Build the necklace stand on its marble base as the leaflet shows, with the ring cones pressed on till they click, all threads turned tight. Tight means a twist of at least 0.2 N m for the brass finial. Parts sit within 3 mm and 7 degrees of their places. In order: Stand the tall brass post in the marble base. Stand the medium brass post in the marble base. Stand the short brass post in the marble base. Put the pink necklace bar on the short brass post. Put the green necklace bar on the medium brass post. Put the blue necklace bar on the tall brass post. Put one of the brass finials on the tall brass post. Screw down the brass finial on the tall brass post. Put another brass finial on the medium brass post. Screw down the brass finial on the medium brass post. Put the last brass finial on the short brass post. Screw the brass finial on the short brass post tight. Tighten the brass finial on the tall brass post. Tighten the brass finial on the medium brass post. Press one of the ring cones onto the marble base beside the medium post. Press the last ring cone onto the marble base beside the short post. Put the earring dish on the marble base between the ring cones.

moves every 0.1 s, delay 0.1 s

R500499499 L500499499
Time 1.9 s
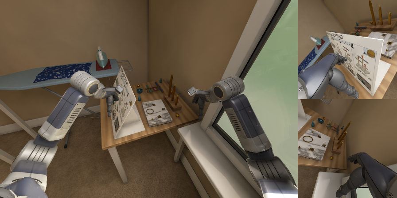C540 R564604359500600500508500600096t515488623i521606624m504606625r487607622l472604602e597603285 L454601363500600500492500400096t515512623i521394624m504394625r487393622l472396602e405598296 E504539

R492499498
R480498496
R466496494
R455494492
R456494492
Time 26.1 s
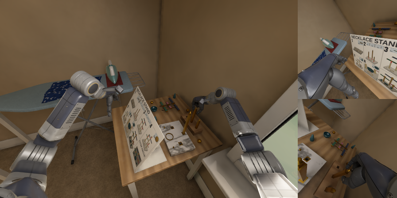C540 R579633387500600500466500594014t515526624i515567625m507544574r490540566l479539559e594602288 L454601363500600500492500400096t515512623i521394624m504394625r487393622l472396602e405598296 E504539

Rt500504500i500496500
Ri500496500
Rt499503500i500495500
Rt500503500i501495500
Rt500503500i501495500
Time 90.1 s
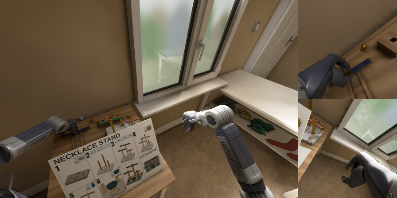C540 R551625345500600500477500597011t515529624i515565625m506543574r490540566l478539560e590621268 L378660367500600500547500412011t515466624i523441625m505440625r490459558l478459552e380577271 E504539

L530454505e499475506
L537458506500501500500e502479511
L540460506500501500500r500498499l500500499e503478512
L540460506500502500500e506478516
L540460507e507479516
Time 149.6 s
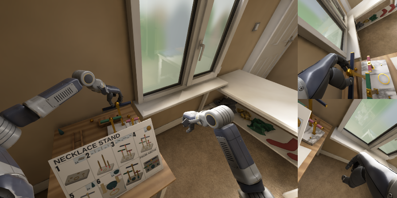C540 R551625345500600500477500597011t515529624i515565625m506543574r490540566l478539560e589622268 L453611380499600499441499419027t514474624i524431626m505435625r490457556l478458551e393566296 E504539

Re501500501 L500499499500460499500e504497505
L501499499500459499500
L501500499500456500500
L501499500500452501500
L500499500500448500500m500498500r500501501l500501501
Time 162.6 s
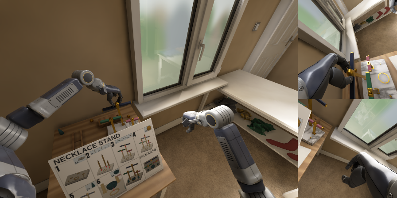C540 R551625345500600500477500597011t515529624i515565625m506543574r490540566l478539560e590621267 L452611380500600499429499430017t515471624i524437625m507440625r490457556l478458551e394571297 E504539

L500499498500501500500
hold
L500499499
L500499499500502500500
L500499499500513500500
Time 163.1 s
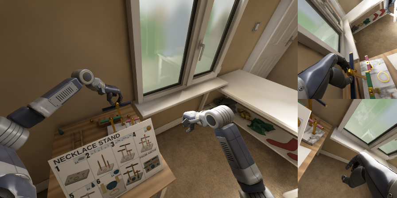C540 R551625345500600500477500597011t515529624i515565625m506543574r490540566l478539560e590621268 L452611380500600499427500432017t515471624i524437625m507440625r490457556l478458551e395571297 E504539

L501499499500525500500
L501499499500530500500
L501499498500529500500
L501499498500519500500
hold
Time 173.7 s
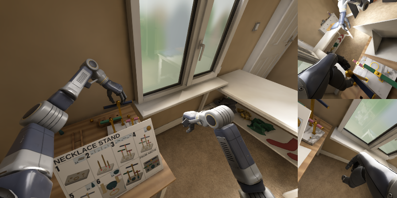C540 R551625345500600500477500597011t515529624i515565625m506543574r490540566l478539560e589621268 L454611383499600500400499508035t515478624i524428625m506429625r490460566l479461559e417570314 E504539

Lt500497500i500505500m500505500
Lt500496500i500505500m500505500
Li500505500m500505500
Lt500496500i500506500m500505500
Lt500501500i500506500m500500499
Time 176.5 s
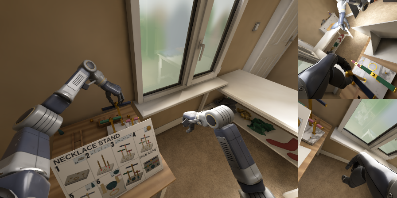C540 R551625345500600500477500597011t515529624i515565625m506543574r490540566l478539560e589621267 L453611380499600500400499505018t516472624i524439625m506438625r490457556l478458551e412572311 E504539

L500499498500487500500t501496499i500502499m500502499
L499499499t502501500i500498500m500499500
L499499499t502502500i500497500m500499500
Lt502504500i500496500m500498500
Lt501504500i500496500m500497499
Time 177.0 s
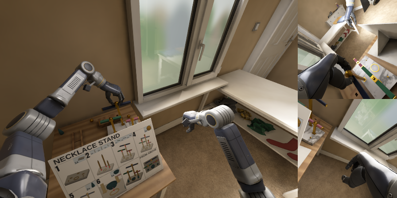C540 R551625345500600500477500597011t515529624i515565625m506543574r490540566l478539560e590621268 L453611380499600500401499490022t515473624i524438625m506435626r490457556l478458551e408574308 E504539

Lt500502500i500495500m500496499r500501502l501502502
Lt499500500m500496499r500502506l500501503
Lm500498500r500501504l500502506
Lm500500501
Lt500499500r500500502l500500503
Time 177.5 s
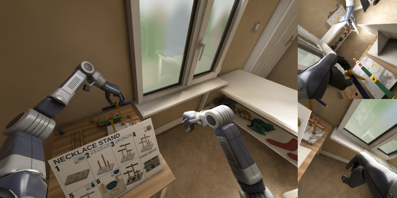C540 R551625345500600500477500597011t515529624i515565625m506543574r490540566l478539560e590621268 L452611380499600500401499490030t515476624i524432625m506430625r490459561l478461556e408574308 E504539

Lt500501500i500499500l501500502
L500499500t500501500r500500502
L500499501500499499500t500496500i500504500m500505499r500501504l501500502
Lt500495500m500506499r500501503
Lt500495500i500504500m500506500
Lt500496500i500505500m500502500
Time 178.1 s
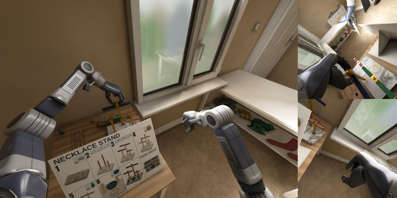C540 R551625345500600500477500597011t515529624i515565625m506543574r490540566l478539560e590621268 L452611380500600500401500489024t515473624i524434625m506434625r490460566l479461560e408574308 E504539

Lt500501500m500499500
Lt500498499i499501500m500502499
Lt501491498i499503499m500506498r500500498l500500498
Lt501489497r500500497
Lt501489497i499505498r500500497l501500497
Lt501489497m499506498r500500497
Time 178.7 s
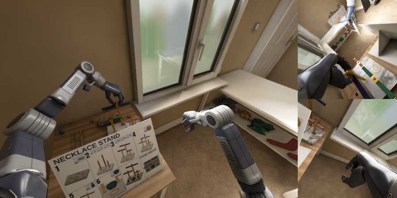C540 R551625345500600500477500597011t515529624i515565625m506543574r490540566l478539560e590621268 L452611380500600500401500489019t515471624i524436626m507436625r490460564l478461559e408574308 E504539

Lr500500497l501499497
Lr500500497
Lr500500497l500500498
Lr500499497l500500498
L501499500
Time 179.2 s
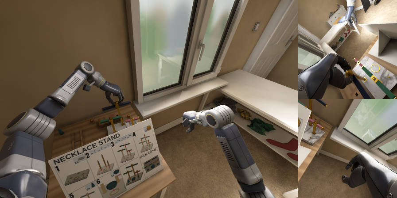C540 R551625345500600500477500597011t515529624i515565625m506543574r490540566l478539560e590621268 L452611380500600500401500489019t515470624i524436625m506436625r490460560l479460555e408574308 E504539

L502499502500501500500r500499498l500499498
L503499503500503500500
L504499503500506500500
L504499503501511500500t500489497r500499499l500499499
L503499502501515500500
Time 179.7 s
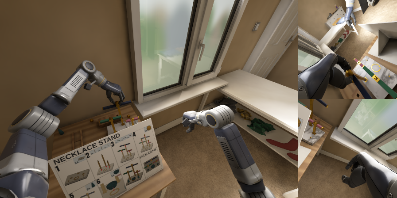C540 R551625345500600500477500597011t515529624i515565625m506543574r490540566l478539560e590621268 L453611382500600499400500494019t516470624i524437625m506437625r490459557l478459552e411573311 E504539

L502499501500516500500
L501499499500515500500r499499499
L500499498500509500500t498488497i499506499m501506498
Lt497487496i499508498m501507497
Lt497485496m500508497r500499500
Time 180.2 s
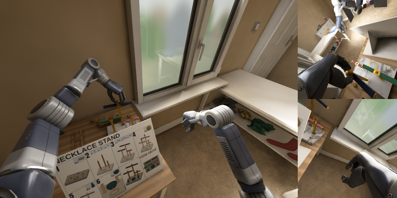C540 R551625345500600500477500597011t515529624i515565625m506543574r490540566l478539560e589621268 L454611383500600500402500518018t517470624i524436625m505437625r490458556l478458551e422568317 E504539

hold
L501499498t497489497i499506498m500506498
Lt499497499i500502499m500502499
L501499498500501500500t500501500i500499500m501499500r500501500
Lt500502500i500498500m500498500
L500499498501499500500t499503500i500497500m500496500
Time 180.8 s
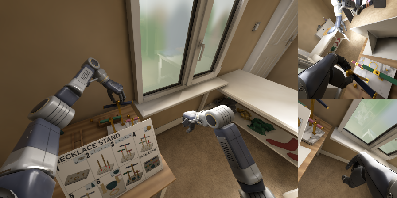C540 R551625345500600500477500597011t515529624i515565625m506543574r490540566l478539560e590621268 L454611383500600499402500519020t518471624i524435625m506436626r490457556l478458551e423568317 E504539

L499500498501487501500i500497500
L499500498500474500500m500497500
L499499497500468499500t499501500r500501504l501502502e463517478
L500499498500462500500t498501500l500501503
L501499498500454500500r500501507l500502505e466511473
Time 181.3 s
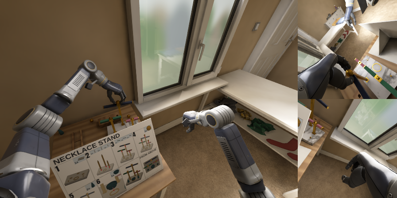C540 R551625345500600500477500597011t515529624i515565625m506543574r490540566l478539560e590621268 L454611383500600500401500488027t517474624i524432625m506432626r490458557l478459552e410573310 E504539

L501499498500452499500t499501500
L501499498500453499500r500501504
L502499499500455500500r500500502l501500502e490502490
L502499499500455500500r500500502e502514498
L502499499500453499500l501500502e513523505
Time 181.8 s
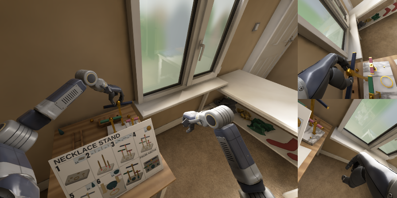C540 R551625345500600500477500597011t515529624i515565625m506543574r490540566l478539560e590621268 L454611383499600500444499417028t516475624i524431625m506431626r490460564l478461557e397577299 E504539

L501499499500450500500r500500501
L500499499500450500500t499497500i500503500m500504500l500500501
L500499499500467501500t499496500i500505500m500506500
L500499499500487501500t500496500i500505500m500506500
Lt500496500i500505500m500506500
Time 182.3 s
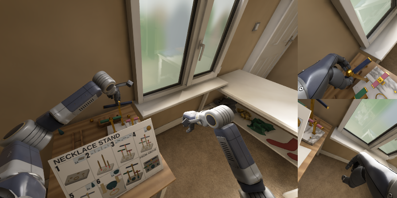C540 R551625345500600500477500597011t515529624i515565625m506543574r490540566l478539560e589621268 L454611383500600500521500402023t515473624i524434625m506435626r490460566l479461559e404581304 E504539

Lt500501500m500500499
Lt501494498i499503499m500503498
Lt501486496i499504498m500506497r500500497l500500498
L501500499500501500500l501500497
L500499499500512500500t501488497i499505498r500500497
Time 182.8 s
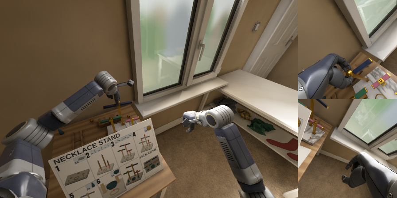C540 R551625345500600500477500597011t515529624i515565625m506543574r490540566l478539560e590621268 L454611383500600500524500403019t515472624i524437625m506437625r490460565l478461559e405581304 E504539

L499499499500524500500r500500497l501499498
L499499499500530500500r500500497l501499498e488502489
L499499499500530500500t498488497r500500497l500500498
L500499499500520499500t496487496i499507498m500506498r500500497l500500498
Lt495486496i499509498l500500498
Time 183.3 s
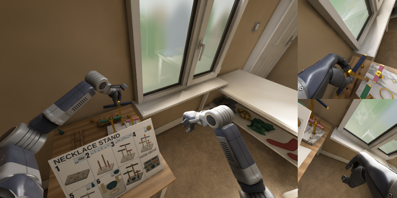C540 R551625345500600500477500597011t515529624i515565625m506543574r490540566l478539560e590621268 L454611383499600500489500401018t519471624i524436625m506438625r490460561l479460555e400582300 E504539

Lt494485495r500499498l500499498
L500499499501500500500r500499498l500499498
L500499499t493485495i499509497
Lm500506497r499499499l500499499
L501499499500500500500
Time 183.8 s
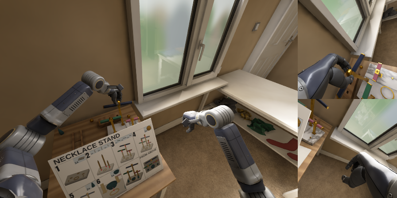C540 R551625345500600500477500597011t515529624i515565625m506543574r490540566l478539560e589621268 L454611383500600500478500403017t519470624i524436626m506439625r490459557l478459552e400583299 E504539

L501499499500492500500
L500499499500484500500t494488496i499507498m500505498r500499499
L501498499500487500500t498495499i500502499m500502499r500499500
L501499498500494501500t502500500i500499500m500501500r500501500
Lt503502500i500498500m500499500r500501500
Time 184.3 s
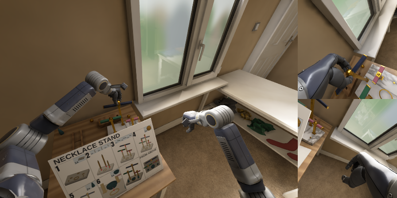C540 R551625345500600500477500597011t515529624i515565625m506543574r490540566l478539560e589621268 L454611383501600500494500400019t516471624i524437625m506438625r490458556l478458551e401583301 E504539

L500499498500500500500t502503500i500497500m500497500
Li500497500
Lm500498500
Lt499500500i500498500m500497500r500500503l500501501
Lt498501500i499499500m500497500r500501504l501502505
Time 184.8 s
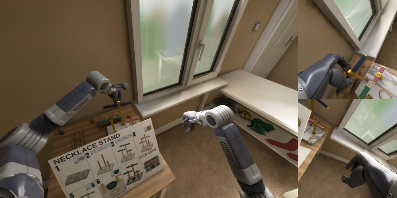C540 R551625345500600500477500597011t515529624i515565625m506543574r490540566l478539560e590621268 L454611383500600500495500400026t518474624i524432625m506434625r490459556l478458551e401583301 E504539

Lr500499505l500501503
Lt498501500r500501505l501502503
Lr500501504l501502503e499495501
L501499499r500501503e494482501
Lr500500502e490470500
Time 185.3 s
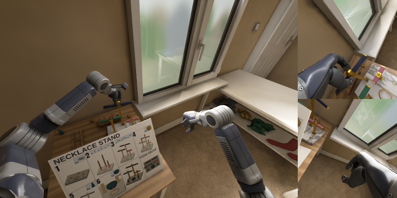C540 R551625345500600500477500597011t515529624i515565625m506543574r490540566l478539560e589621268 L454611383500600500495500400028t516475624i523432625m506432625r490460563l479461556e401582301 E504539

Lr500500502l500500501e491464500
Le493463499
Ll500499501e495461500
Le500461501
Ll500499501e503461500
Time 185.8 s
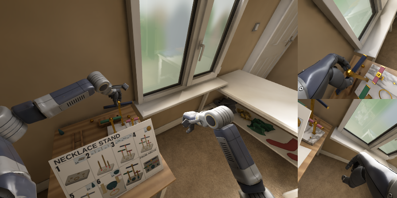C540 R551625345500600500477500597011t515529624i515565625m506543574r490540566l478539560e589621267 L454612383500600500495500400028t516475624i523432625m506432625r490460566l479461559e397563300 E504539

Le506462500
Le505476500
hold
hold
hold
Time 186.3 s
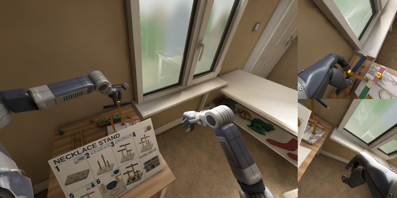C540 R551625345500600500477500597011t515529624i515565625m506543574r490540566l478539560e589621268 L454611383500600500495500400028t516475624i523432625m506432625r490460566l479461559e398548300 E504539

L499487499
L499475500500499500500e500497499
L493470507500496499500e501501501
L486475515500493499500t499505500i500495500m500495500
L478497523500489499500t499506500i500494500m500494500
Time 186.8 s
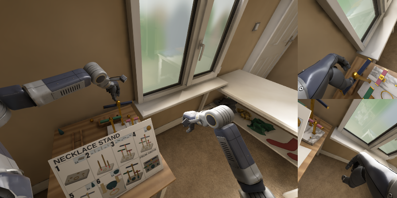C540 R551625345500600500477500597011t515529624i515565625m506543574r490540566l478539560e589621268 L452601385501600500499500400029t515475624i523431625m506431625r490460566l479461559e398547300 E504539

L472521527500486498500
L468534526500484498500t500502500
L465536521501484498500e504520507
L463537513502484498500e501518504
L461537505502484499500e497517499
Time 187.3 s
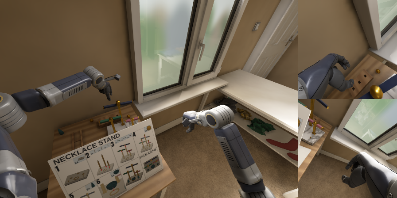C540 R551625345500600500477500597011t515529624i515565625m506543574r490540566l478539560e590621268 L436614398505600501526499403040t515481624i524426625m506426625r490460566l479461559e401554303 E504539

L460536499501484499500
L460536496501484498500
L460536494501485498500
L460536493501485499500e495520493
L460536493502485499500e498518497
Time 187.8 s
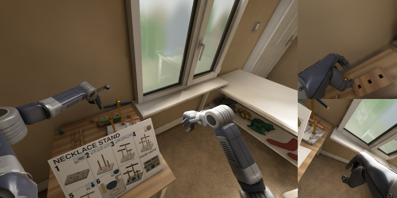C540 R551624345500600500477500597011t515529624i515565625m506543574r490540566l478539560e590621268 L414635398507600504553499415040t515481624i524426625m506426625r490460566l479461559e397565301 E504539

L461536493502485499500e500519498
L462535493501485499500e502521497
L464533493501486499500e504521499
L474528495501490499500e506518501
L486522497501495500500e507514502
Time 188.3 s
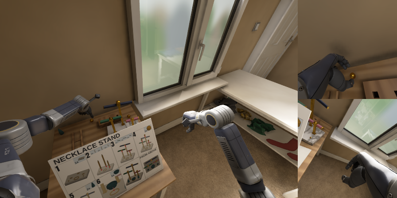C540 R551625345500600500477500597011t515529624i515565625m506543574r490540566l478539560e590621268 L395653395508599508572499431040t515481624i524426625m506426625r490460566l479461559e397575299 E504539

L495512498501498500500
hold
L501499499
L501499499
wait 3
L501507499
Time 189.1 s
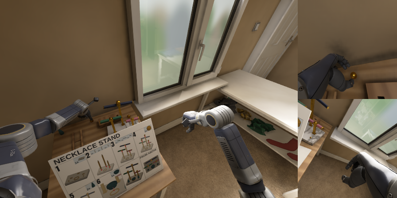C540 R551625345500600500477500597011t515529624i515565625m506543574r490540566l478539560e590621268 L391659395508599509575500434040t515481624i523426625m506426625r490460566l479461559e398579299 E504539

L502516500
L502519500
L501517499
L501509499
hold
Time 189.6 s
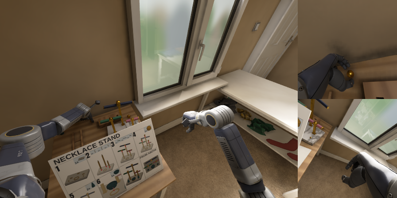C540 R551625345500600500477500597011t515529624i515565625m506543574r490540566l478539560e590621268 L391667395508599509575500434040t515481624i523426625m506426625r490460566l479461559e401584300 E504539

hold
Lt500496500i500504500m500504500
Lt500495500i500505500m500505500
Li500505500m500505500
Lt500496500i500505500m500505500
Li500505500m500505500
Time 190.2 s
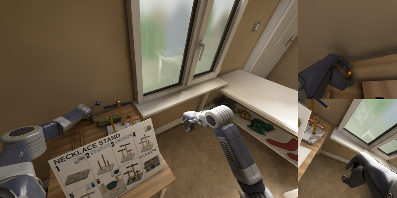C540 R551625345500600500477500597011t515529624i515565625m506543574r490540566l478539560e590621268 L391668395508599509575500434031t515476624i523430625m506430625r490460566l479461559e402585300 E504539

Lt500497500i500505500m500505500
Lt500497500i500505500m500505500
Lt500496500i500505500m500505500
Lt500501500i500501500m500505500
Lt500496499i500502499m500501499
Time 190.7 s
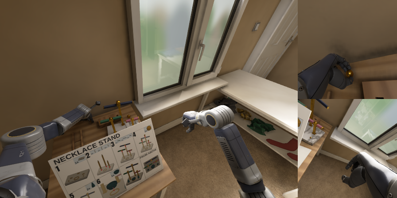C540 R551625345500600500477500597011t515529624i515565625m506543574r490540566l478539560e590621268 L391668395508599509575500434021t515473624i524437626m506438626r490460566l479461559e402585300 E504539

Lt501489497i499505498m500503498r500499498l500500498
Lt501486497m500504498r500500497l501500497
Lt501488497i499505498r500500497
Lt501488497i499506498m500505498r500500497l501499498
Li499507498r500500497l501500498
